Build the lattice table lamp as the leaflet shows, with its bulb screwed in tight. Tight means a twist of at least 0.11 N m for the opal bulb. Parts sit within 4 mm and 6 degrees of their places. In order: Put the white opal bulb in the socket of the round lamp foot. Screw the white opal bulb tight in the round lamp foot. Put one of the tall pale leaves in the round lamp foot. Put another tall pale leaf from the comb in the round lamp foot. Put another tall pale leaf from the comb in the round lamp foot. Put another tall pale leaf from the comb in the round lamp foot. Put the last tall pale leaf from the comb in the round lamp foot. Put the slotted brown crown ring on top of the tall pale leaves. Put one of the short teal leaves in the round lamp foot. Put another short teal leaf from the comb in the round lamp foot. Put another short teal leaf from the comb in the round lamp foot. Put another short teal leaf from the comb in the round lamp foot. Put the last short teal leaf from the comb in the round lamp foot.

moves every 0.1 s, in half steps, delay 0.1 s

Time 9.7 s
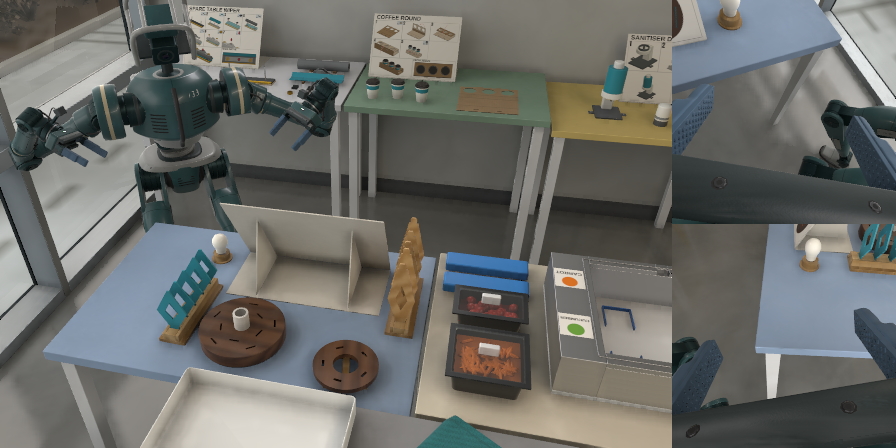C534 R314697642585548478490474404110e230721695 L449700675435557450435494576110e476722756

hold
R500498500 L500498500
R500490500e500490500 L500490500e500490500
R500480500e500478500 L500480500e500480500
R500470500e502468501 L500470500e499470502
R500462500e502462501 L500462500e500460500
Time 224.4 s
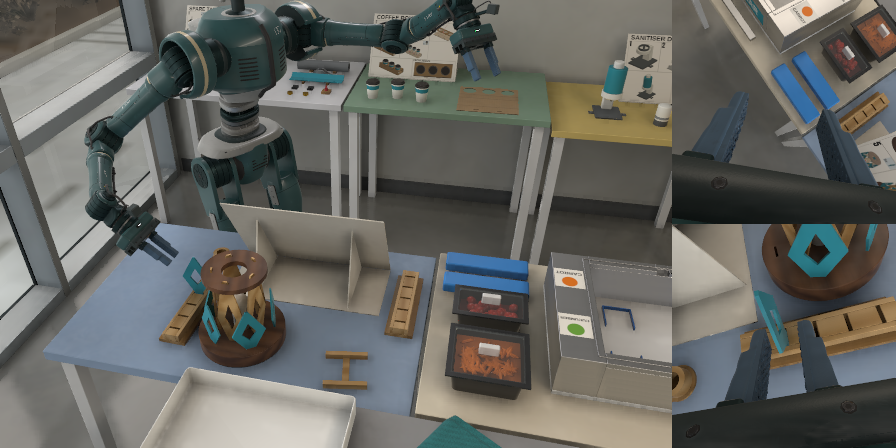C534 R387722553577560478472501404024e327677635 L591631623534576445415499447058e538630707

R488504521490498490500
R497506510
R500504503500500497500
hold
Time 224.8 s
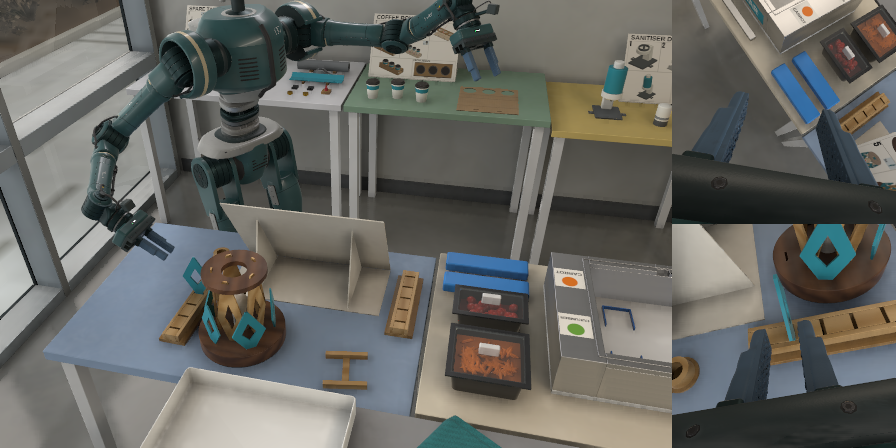C534 R385722557581553476474496404024e328681643 L591631623534576445415499447058e538630707

R500500500
R503504500500498500500
R516524494503492500500
R530544489506490499497
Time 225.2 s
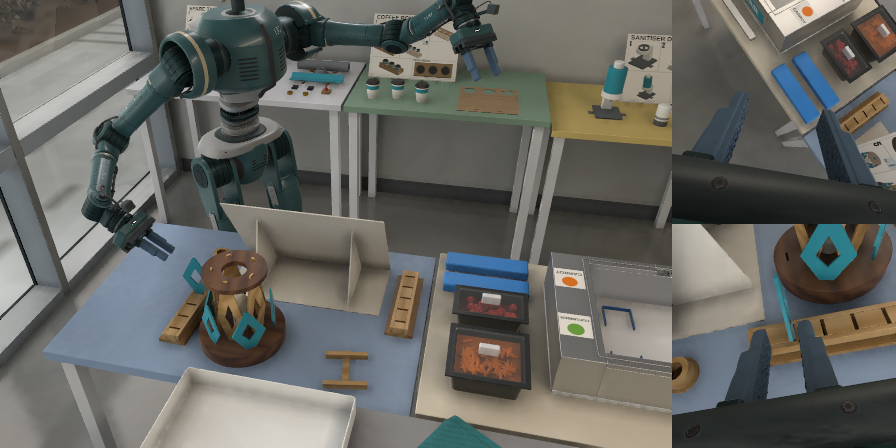C534 R385723557582553477475497403024e329681643 L591631623534576445415499447058e538630707

R539556486506492499500
R541560490504494501500
R533548491
R523532495
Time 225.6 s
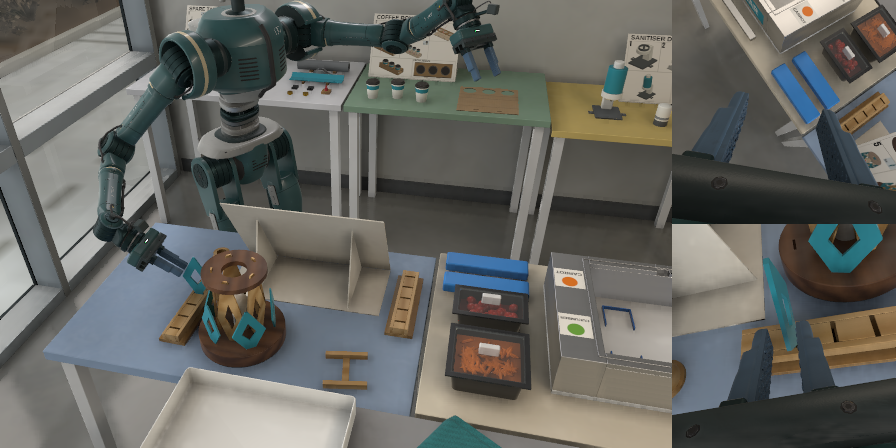C534 R394735554583553484481501402021e334685635 L591631623534576445415499447058e538630707

R511516498
hold
hold
R500500500500500500479
hold
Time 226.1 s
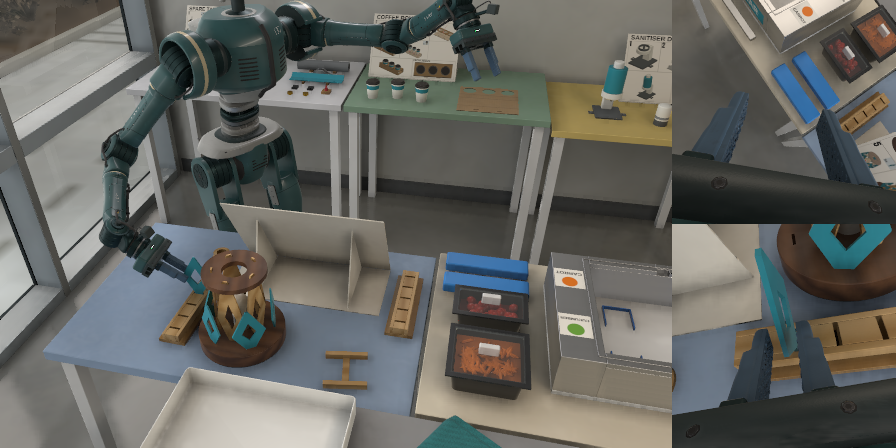C534 R396738554583553484480500402021e336687633 L591631623534576445415499447058e538630707

hold
hold
hold
hold
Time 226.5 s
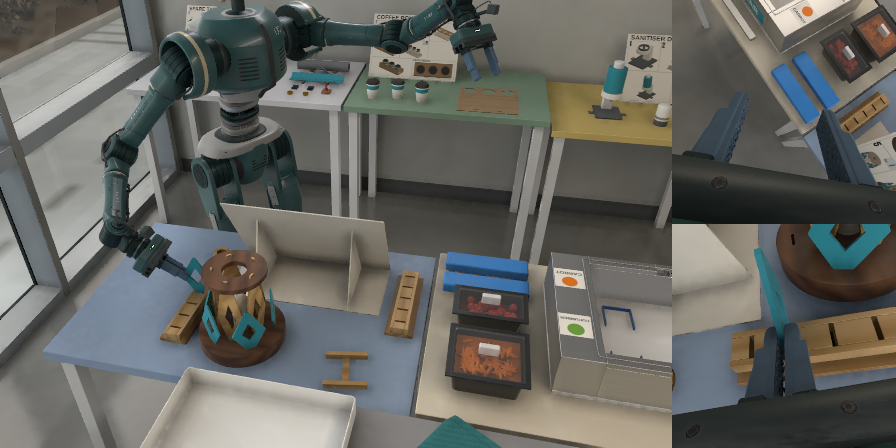C534 R396738553583553484480500402004e337687633 L591631623534576445415499447058e538630707

hold
hold
R500476503
R502454501
R510450497
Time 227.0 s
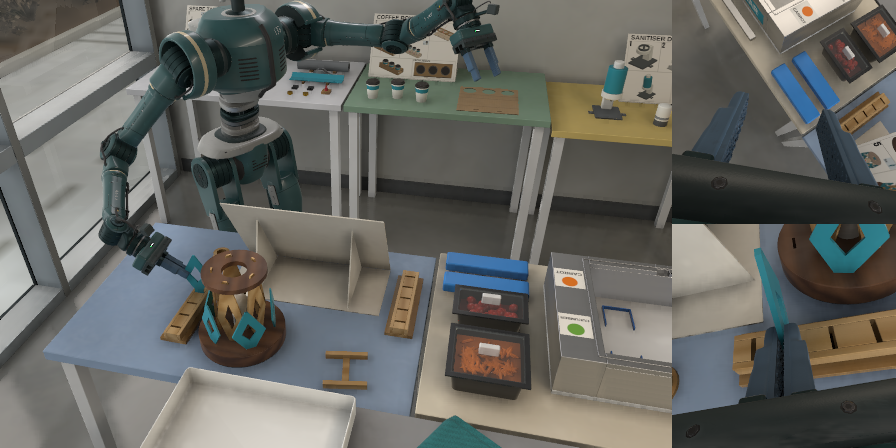C534 R396735554583553483480500402003e336687634 L591631623534576445415499447058e538630707

R523460492
R547474482500502500500
R572484475e524512470
R589494467498504499500
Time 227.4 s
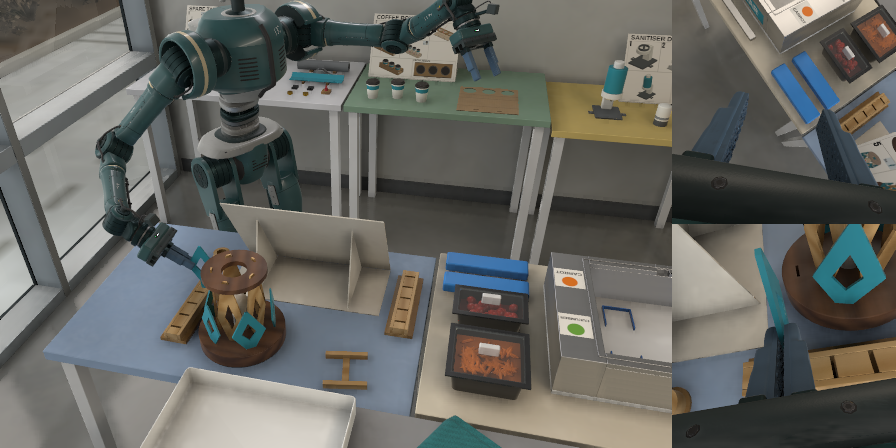C534 R403727551583553483480501402003e334684632 L591631623534576445415499447058e538630707

R600502466
R600510463500504500500
R593514463
R574512469499504502500
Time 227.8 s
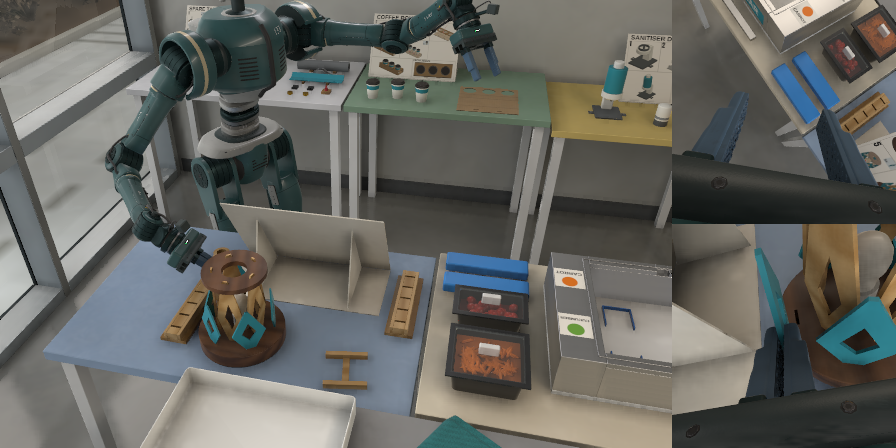C534 R424728544583553481478501403003e343688622 L591631623534576445415499447058e538630707

R555508478
R528504488
R509502494
hold
